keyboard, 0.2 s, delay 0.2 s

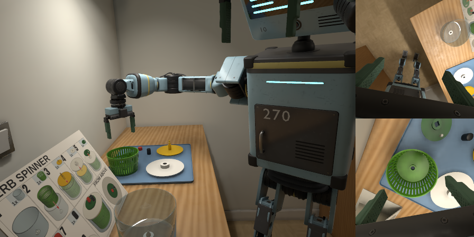R -271 311 984, 0 100 -3, 72 1 69, 110. L 145 -38 444, -1 100 -1, -75 0 66, 110. Base. Camera 493, -1 25 97, 100 5 0

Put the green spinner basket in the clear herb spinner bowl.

R> f4 s4
